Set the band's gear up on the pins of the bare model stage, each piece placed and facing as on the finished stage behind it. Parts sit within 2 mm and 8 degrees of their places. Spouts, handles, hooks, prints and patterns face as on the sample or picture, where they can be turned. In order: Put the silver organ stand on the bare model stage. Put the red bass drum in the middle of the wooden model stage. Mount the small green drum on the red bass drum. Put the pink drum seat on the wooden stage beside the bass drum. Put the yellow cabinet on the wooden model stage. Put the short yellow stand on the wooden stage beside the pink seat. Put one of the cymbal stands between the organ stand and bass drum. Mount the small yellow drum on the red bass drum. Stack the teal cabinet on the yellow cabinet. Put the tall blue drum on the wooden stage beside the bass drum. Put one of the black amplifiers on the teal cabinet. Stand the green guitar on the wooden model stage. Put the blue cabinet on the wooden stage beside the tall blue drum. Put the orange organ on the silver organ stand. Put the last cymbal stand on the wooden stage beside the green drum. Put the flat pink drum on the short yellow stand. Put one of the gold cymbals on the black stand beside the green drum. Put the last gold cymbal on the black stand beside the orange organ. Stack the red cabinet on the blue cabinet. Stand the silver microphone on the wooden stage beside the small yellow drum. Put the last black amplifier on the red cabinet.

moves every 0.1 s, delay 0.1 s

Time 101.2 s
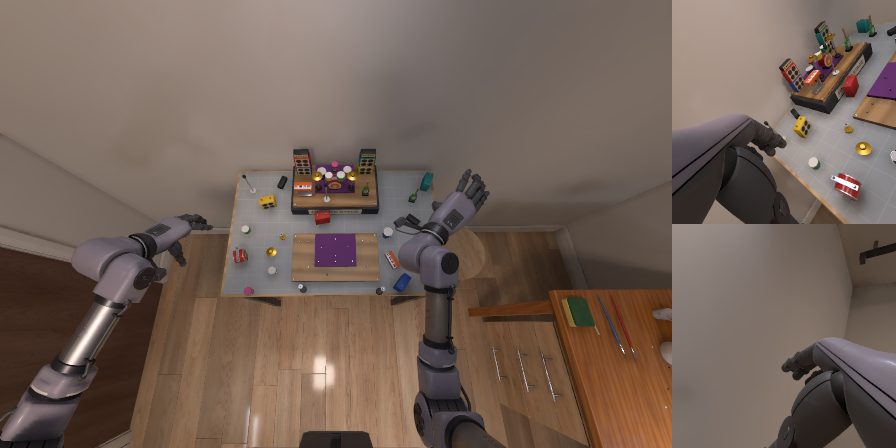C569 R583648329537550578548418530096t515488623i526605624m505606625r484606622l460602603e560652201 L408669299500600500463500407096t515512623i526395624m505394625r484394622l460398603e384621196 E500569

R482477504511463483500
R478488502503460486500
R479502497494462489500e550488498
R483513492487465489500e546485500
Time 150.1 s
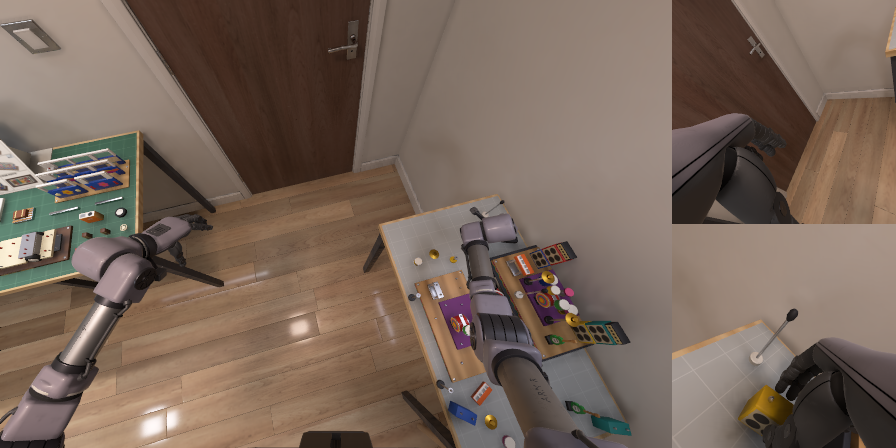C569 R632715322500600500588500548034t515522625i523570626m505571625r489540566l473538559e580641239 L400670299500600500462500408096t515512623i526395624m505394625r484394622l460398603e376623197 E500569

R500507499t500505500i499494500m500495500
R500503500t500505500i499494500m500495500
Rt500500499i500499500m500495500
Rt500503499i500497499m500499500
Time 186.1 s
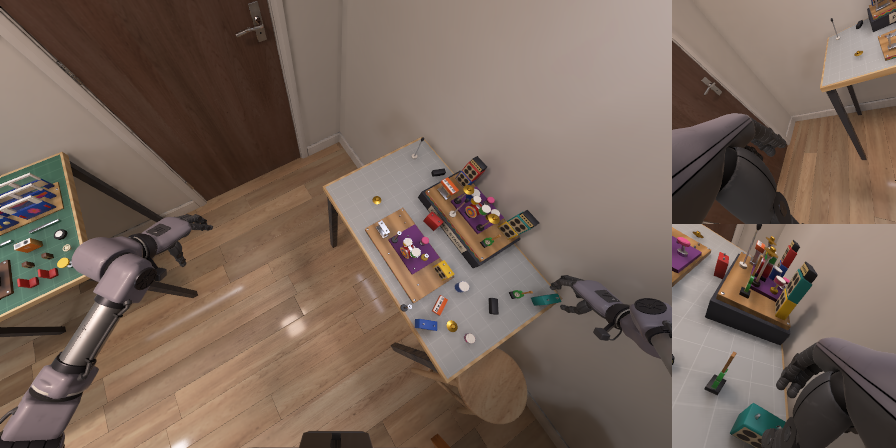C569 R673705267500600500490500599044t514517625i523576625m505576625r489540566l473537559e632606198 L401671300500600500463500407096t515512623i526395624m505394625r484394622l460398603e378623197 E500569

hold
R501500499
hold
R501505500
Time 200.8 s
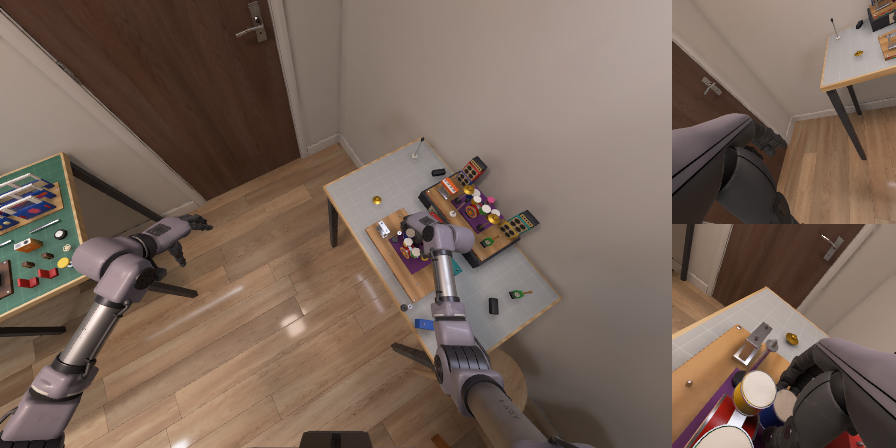C569 R565716323500600500450500587038t515518625i523572625m505571625r488542557l472539552e564651226 L401671299500600500463500407096t515512623i526395624m505394625r484394622l460398603e378623197 E500569

R500483500t500498500r500499506l500498505
R500467500t500505500i500497500m500498500r500499506l500499505
R500456500i500498500m500499500r500499504
R501452500500499500500t501509499i500497500m500497500r500500501l500500501
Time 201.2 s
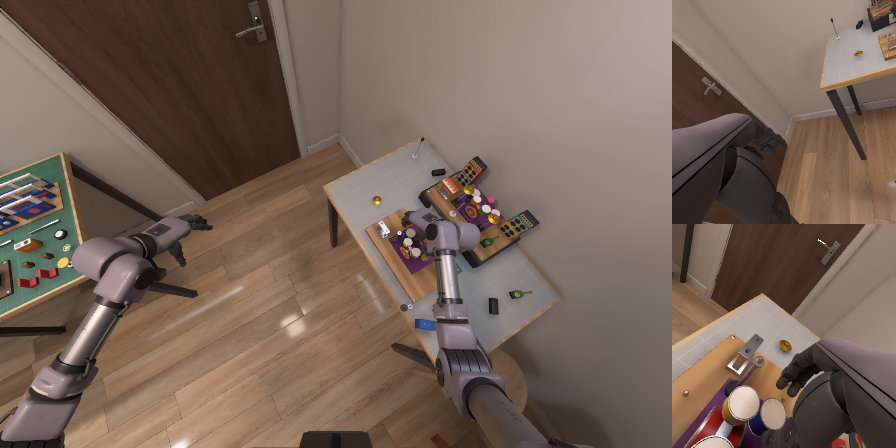C569 R565707323500600500450500587044t515518625i523576625m505576625r489541565l473537558e565651225 L401671299500600500463500407096t515512623i526395624m505394625r484394622l460398603e378623197 E500569

R507459494500497500500t500502500i500498500r500500501l500500501
R516470485500494500500t500501500m500499500
R528483474499490500500t500505499i500496499m500497499r500500499l500500499
R537490467499487500500t500499500i500499500m500498500r500499500l500500499
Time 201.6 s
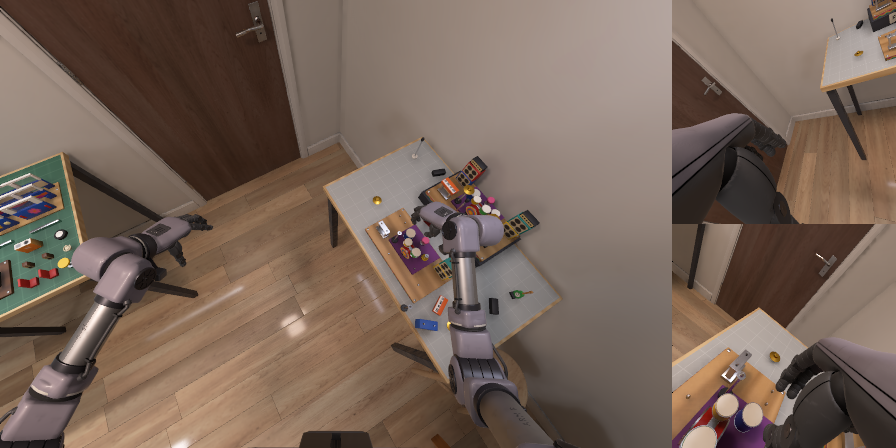C569 R569691319500600501445500583037t515522624i523574625m505575625r489540566l473538560e571651222 L401671299500600500463500407096t515512623i526395624m505394625r484394622l460398603e378623197 E500569

R542495462500485500500t500498500l500500501
R543499461500484501500r500500501l500500501
R542501462500484501500
R542501462500484501500
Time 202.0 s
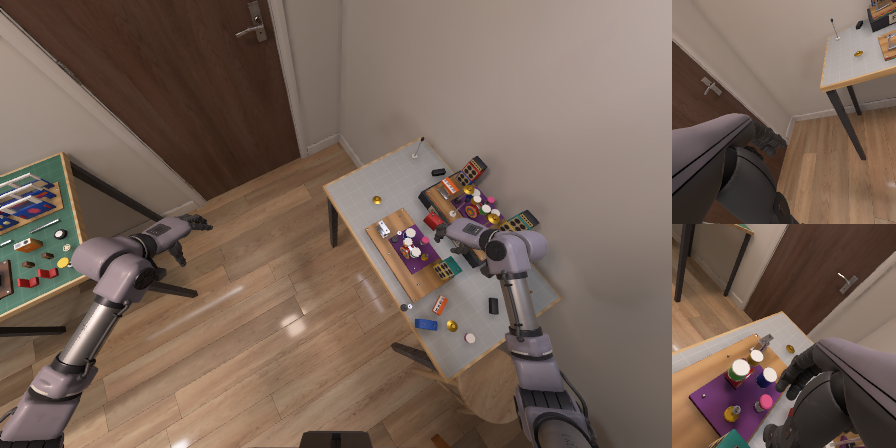C569 R587689303501600500428500569036t515521624i523573625m505573625r489540566l473538560e598643209 L401671299500600500463500407096t515512623i526395624m505394625r484394622l460398603e378623197 E500569

R542501461499485500500
R542501462499485500500
R542501463500485501500
R542500462500485501500
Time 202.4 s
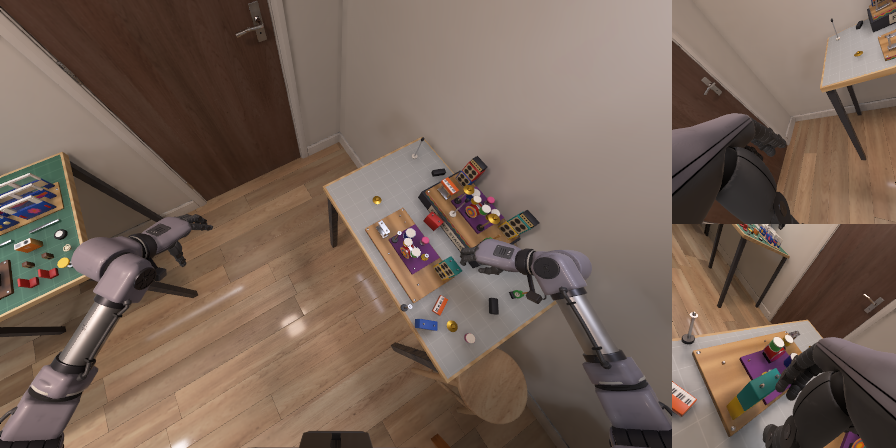C569 R604689287501600500414501551037t515521624i523573625m505573625r489540567l473538560e622623199 L401671299500600500463500407096t515512623i526395624m505394625r484394622l460398603e378623197 E500569

R543500461499485500500
R541501463499485500500
R539506464500485501500
R536512467500486501500
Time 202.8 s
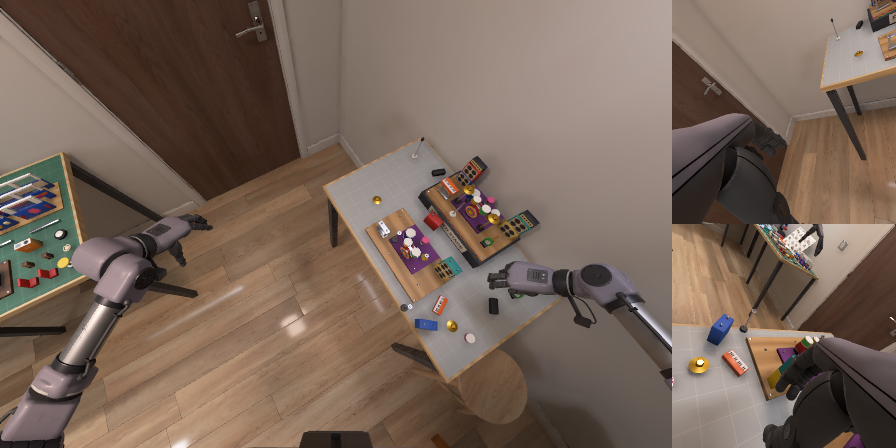C569 R622690271501600500405501531037t515521624i523573625m505573625r489540567l473538560e635601198 L401671300500600500463500407096t515512623i526395624m505394625r484394622l460398603e378623197 E500569

R526521475500490500500
R515530486500494500500
R505542495
R501550499
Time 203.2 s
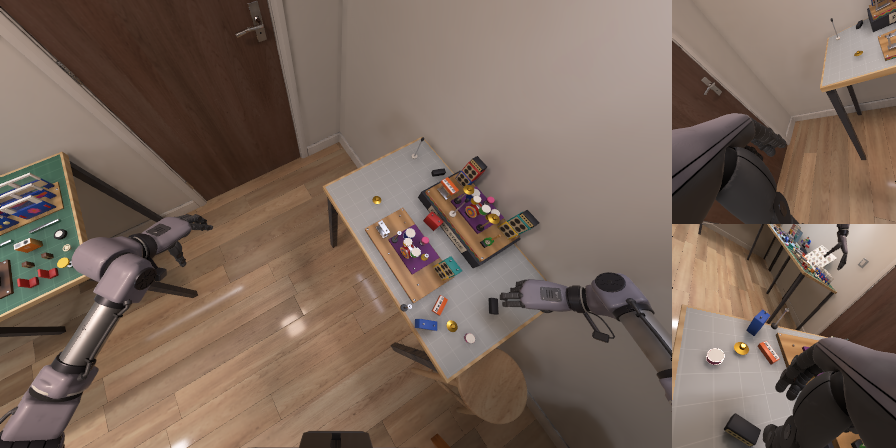C569 R632700262500600501402499518037t515521624i523573625m505573625r489540567l473538560e633605198 L401671299500600500463500407096t515512623i526395624m505394625r484394622l460398603e378623197 E500569

R498544501499500499500
R498533501
R499518501
hold
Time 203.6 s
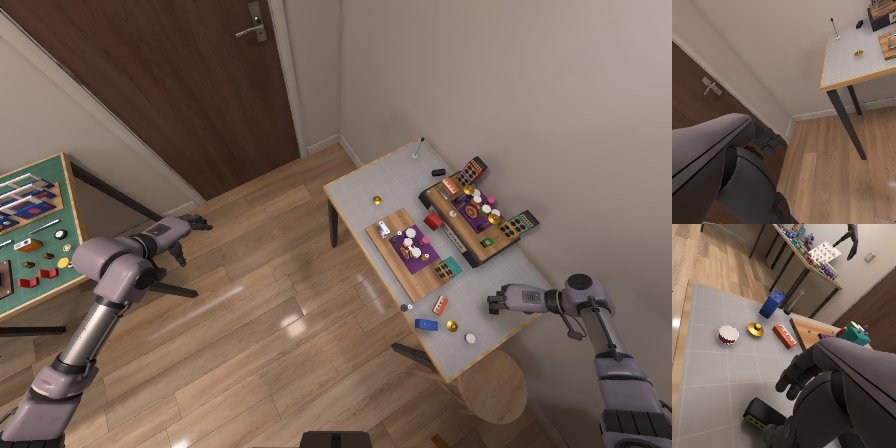C569 R632717262500600500402499518037t515521624i523573625m505573625r489540567l473538560e621624204 L401671300500600500463500407096t515512623i526395624m505394625r484394622l460398603e378623197 E500569

hold
hold
R500509501
R500518501t500501500i500498500m500499500
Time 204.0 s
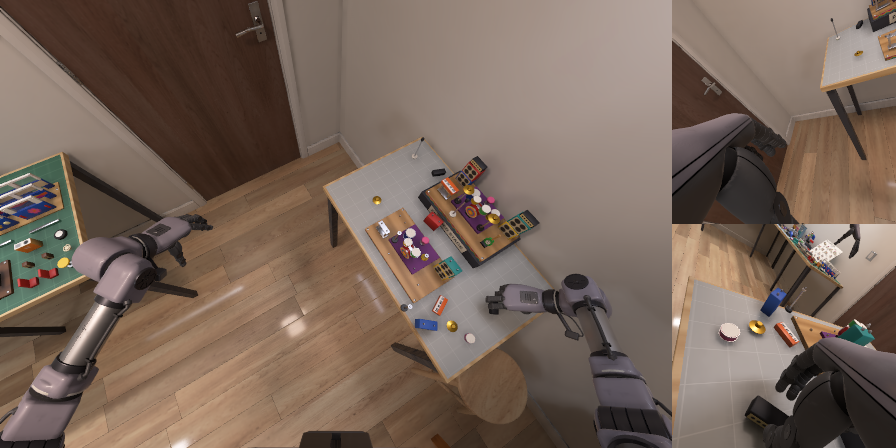C569 R632717262500600500402500518037t515521624i523573625m505573625r489540567l473538560e620625205 L401671299500600500463500407096t515512623i526395624m505394625r484394622l460398603e378623197 E500569

R498517501t500505500i500495500m500495500
R499511500i500495500
R501506500t500504500i499495500m500495500
R500505500t500503500i499495500m500495500
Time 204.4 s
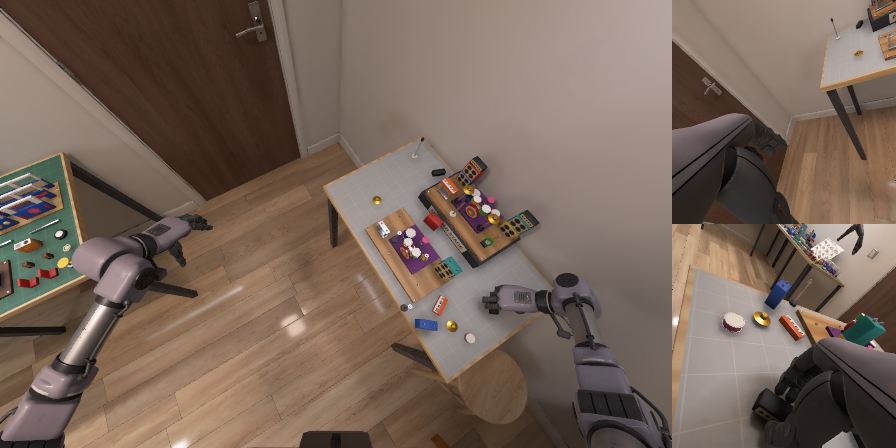C569 R632724262500600500402500518028t515525624i522568625m505568625r489540567l473538560e615630209 L401671299500600500463500407096t515512623i526395624m505394625r484394622l460398603e378623197 E500569

Rt500503500i499495500m500495500
Rt500504500i499494500m500495500
Rt500504500i499494500m500495500
Rt500501500i500498500m500499500
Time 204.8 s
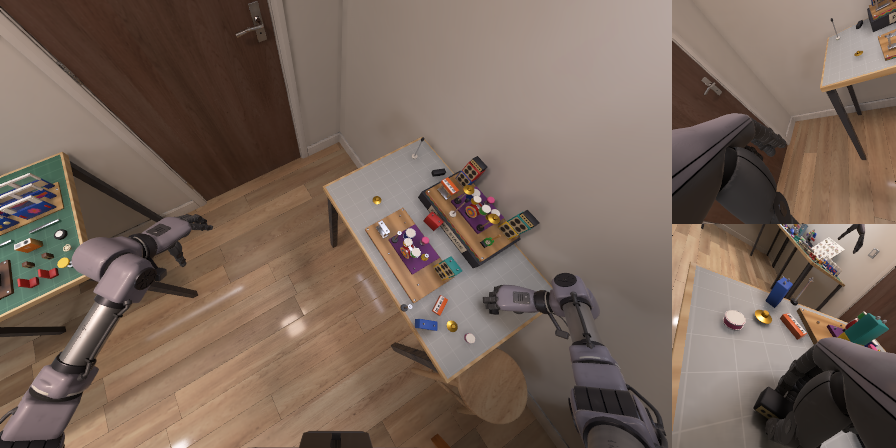C569 R632725262500600500402500518020t515528625i522562626m505563625r489540567l473538560e615630211 L401671299500600500463500407096t515512623i526395624m505394625r484394622l460398603e378623197 E500569

Rt500506499i500498499m500499499r500500498l500500499
Rt501512497i500496498m500497498r500500497l500500497
Rt501514496i500494498m500495498r500500497
Rr500500497l500500497
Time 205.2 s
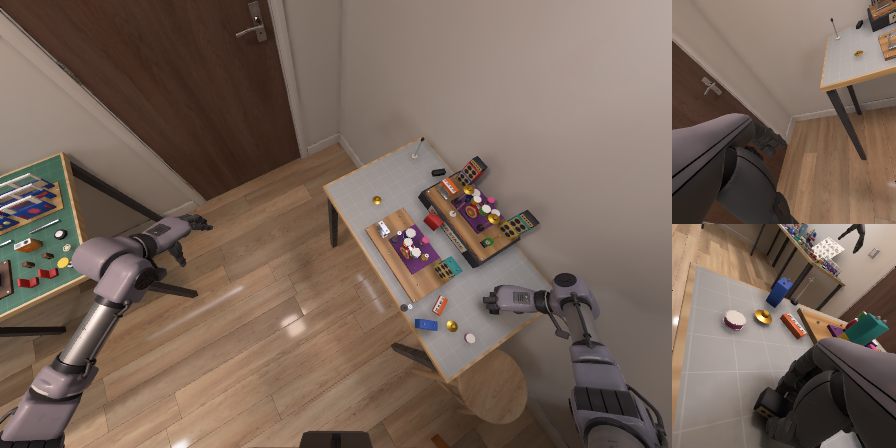C569 R632725262500600500402500518018t515529624i522562626m505562625r489540564l473538558e615630210 L401671299500600500463500407096t515512623i526395624m505394625r484394622l460398603e378623197 E500569

R500498500t501513497i499491498m500493498r500500497
R501487500r500500497l500500498
R501475501500502500500m500493497r500500497l500500498
R497468504500509500500
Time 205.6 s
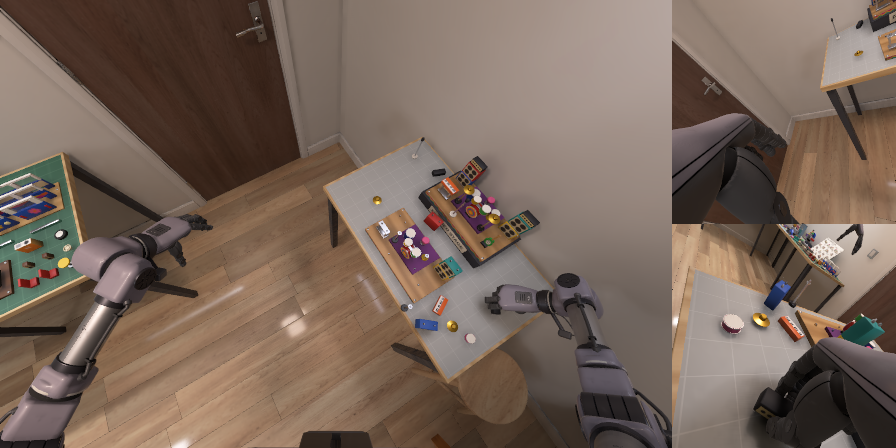C569 R632721262500600500402500519017t515529625i522561626m505562625r489540560l473538555e616629209 L401671299500600500463500407096t515512623i526395624m505394625r484394622l460398603e378623197 E500569

R489467507500518500500t502514496i499493497r500501497l500501498
R483470511500527500500
R480476513500532501500
R480481514501534501500r500501499l500501498
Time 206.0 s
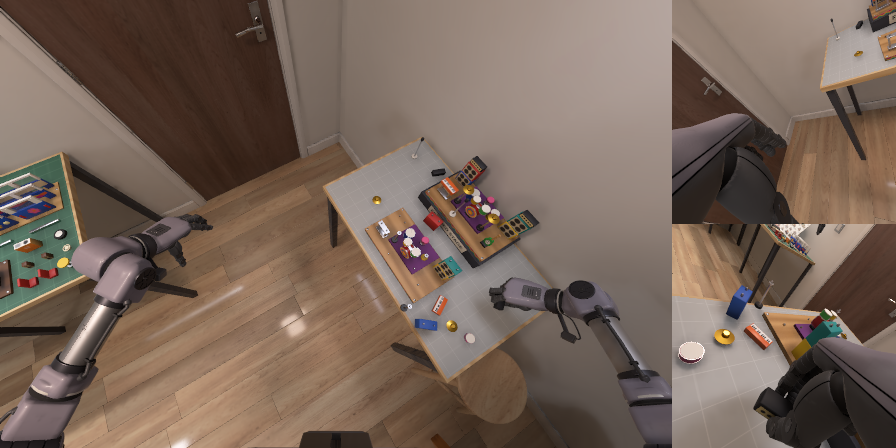C569 R627708266502600499412502547017t515529625i522561625m505561625r488541557l473538553e626616196 L401671299500600500463500407096t515512623i526395624m505394625r484394622l460398603e378623197 E500569

R480484513501534500500
R481487513501532500500
R481488513501531501500
R482488513501530501500
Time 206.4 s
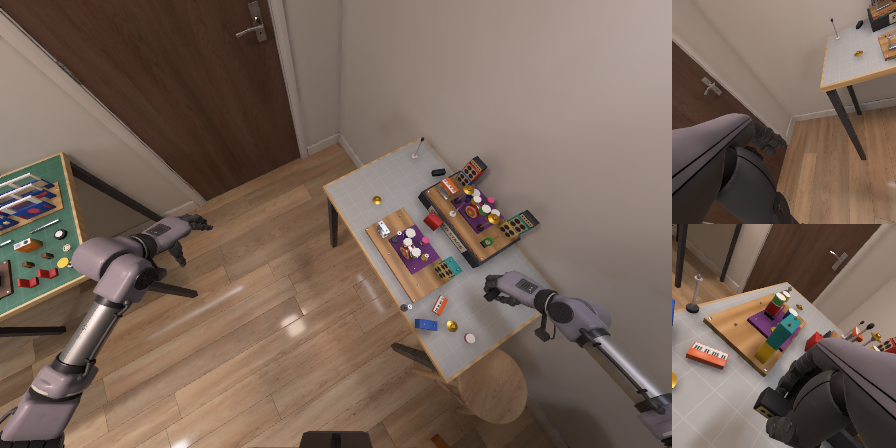C569 R619701271501600499443502582017t515529625i522561625m505561625r488542556l472539551e631605188 L401671300500600500463500407096t515512623i526395624m505394625r484394622l460398603e378623197 E500569

R483488513501529500500
R482487514501531499500
R481487515501533499500
R481487515501534499500
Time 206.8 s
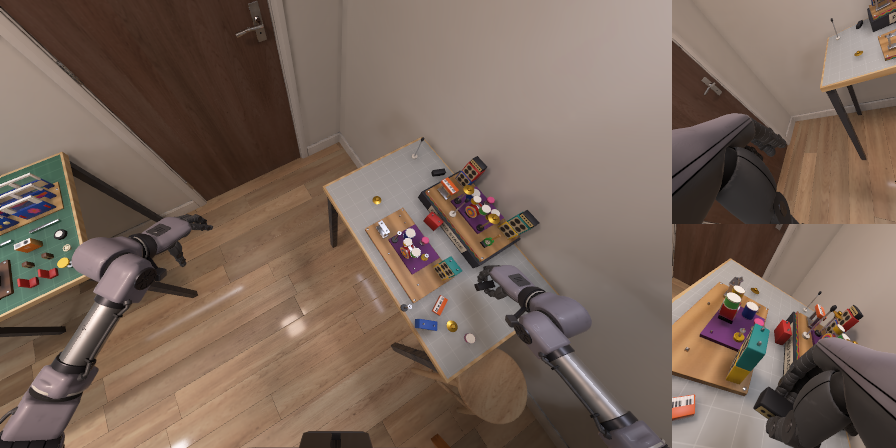C569 R611696276500600499484501599017t515529625i522561625m505561625r488542556l472539551e624614179 L401671299500600500463500407096t515512623i526395624m505394625r484394622l460398603e378623197 E500569

R481486515501535499500
R481487515501535499500
R480487515501535499500
R480488515500534500500
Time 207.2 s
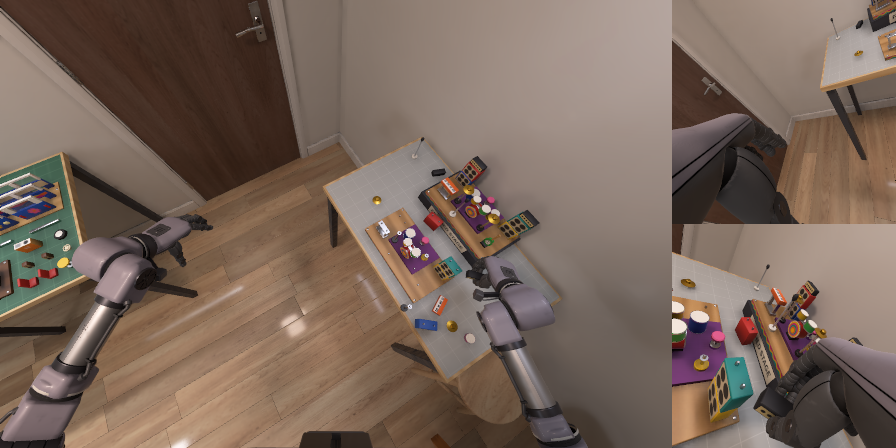C569 R603690283500600500534500594017t515529625i522561625m505561625r488542556l472539551e602635177 L401671299500600500463500407096t515512623i526395624m505394625r484394622l460398603e378623197 E500569

R480490515499535500500
R481494514499533499500
R481500513499530499500
R484506510499525500500
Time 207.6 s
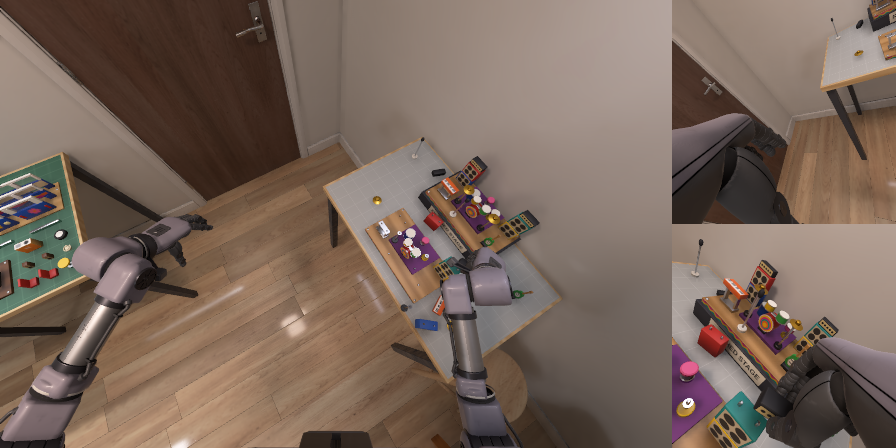C569 R595686288500600501574500567017t515529625i522561625m505561625r488542556l472539551e572651189 L401671299500600500463500407096t515512623i526395624m505394625r484394622l460398603e378623197 E500569

R490513507499515500500
R496516503499506500500
R498511501500502500500
R499503500
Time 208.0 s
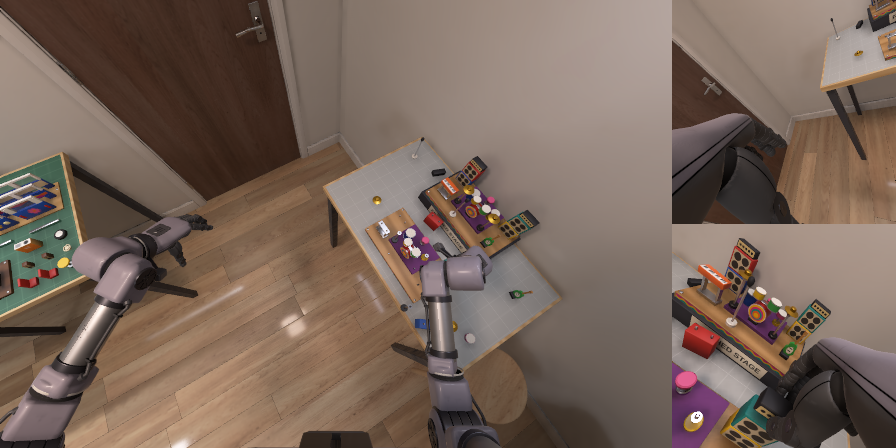C569 R591691291500600500586501551017t515529625i522561625m505561625r488542556l472539551e558654198 L401671299500600500463500407096t515512623i526395624m505394625r484394622l460398603e378623197 E500569

hold
hold
hold
R501501500500499500500
hold
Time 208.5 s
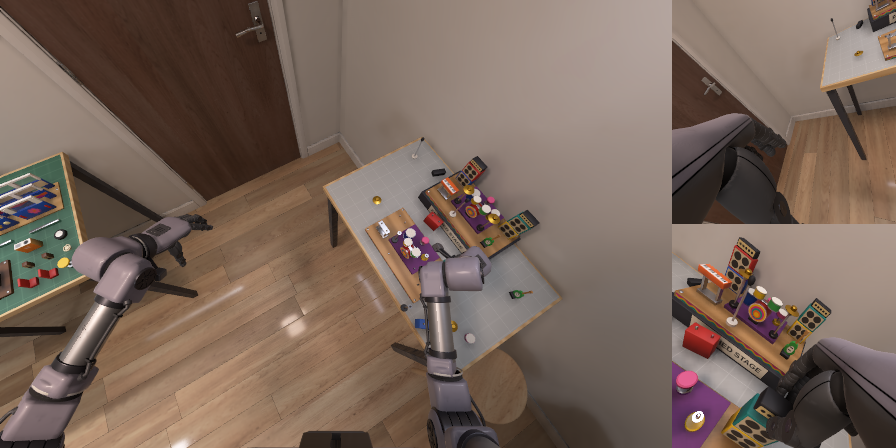C569 R591691291500600500586500551017t515529625i522561625m505561625r488542556l472539551e558654197 L401671299500600500463500407096t515512623i526395624m505394625r484394622l460398603e378623197 E500569

R501503500
R500504500
R500505500
R500504500
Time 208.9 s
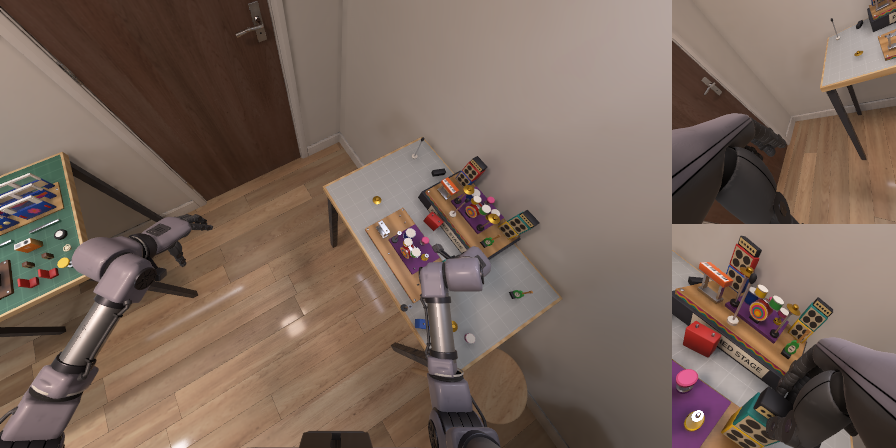C569 R591693291500600500585500552017t515529625i522561625m505561625r488542556l472539551e559654197 L401671299500600500463500407096t515512623i526395624m505394625r484394622l460398603e378623197 E500569

R500503500
R500502500
hold
hold
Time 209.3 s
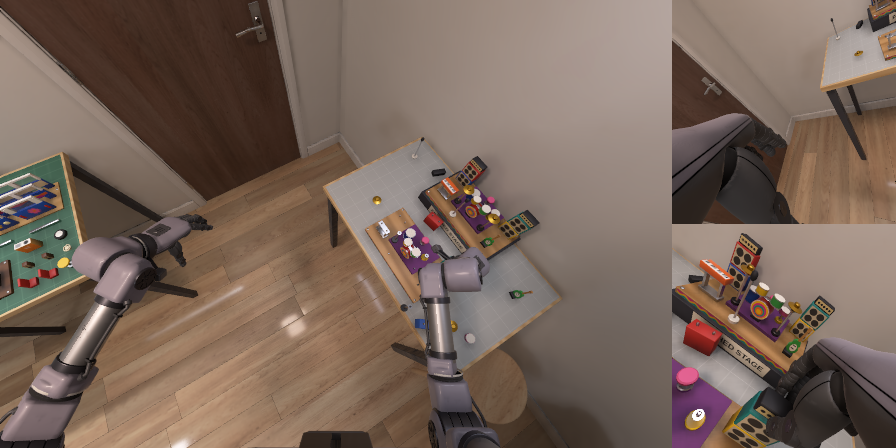C569 R591694291500600500585500552017t515529625i522561625m505561625r488542556l472539551e558654197 L401671299500600500463500407096t515512623i526395624m505394625r484394622l460398603e378623197 E500569

R500500500500499500500t501512497i500494499m500496499r500501499l500501500
Rt500505499i500497500m500498500
Rt500499500i500500499m500500499r500499500l500499500
Ri500500499m500500499r500499501l500499500
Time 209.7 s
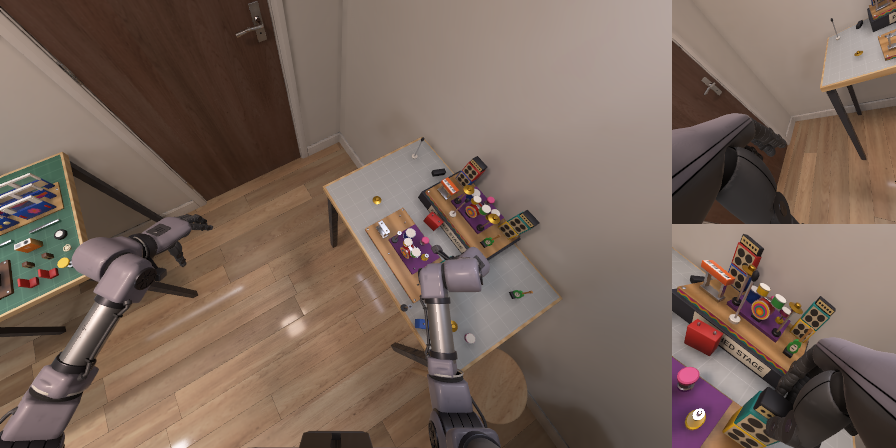C569 R591694291500600500585500553018t515529625i522562626m505562626r488543556l472540551e559654197 L401671299500600500463500407096t515512623i526395624m505394625r484394622l460398603e378623197 E500569

Ri500501500m500501500
Rt500499500i500501500m500501500
Rt500498500i500502500m500503500
R500498500t500494500i501507500m500506500r500499502l500500502
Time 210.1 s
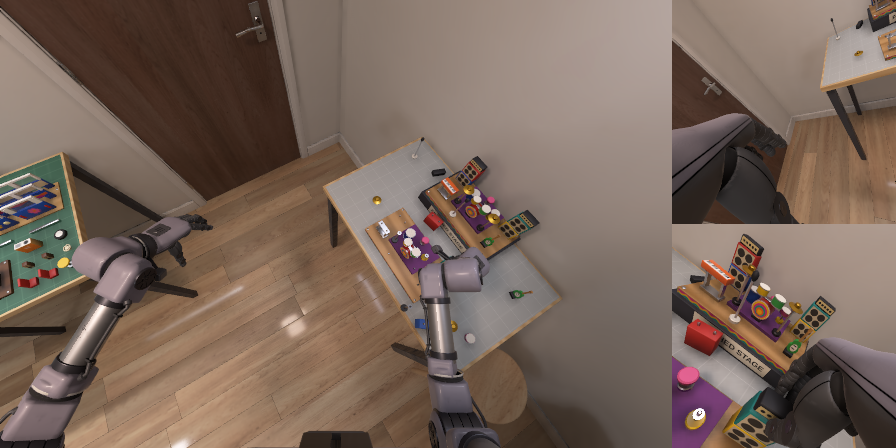C569 R591694291500600500585500553022t515527625i522563626m505563625r488542557l472539551e559654197 L401671299500600500463500407096t515512623i526395624m505394625r484394622l460398603e378623197 E500569

R501488499t500494500i501509500m500508500r500499505l500499505
R505478498500501500500t500501500i500501500m500501500r500499505l500499506
R520479494500503500500t500502500i500499500m500500501r500499506l500499505
R535489489499505500500i500499500m500499500l500499503
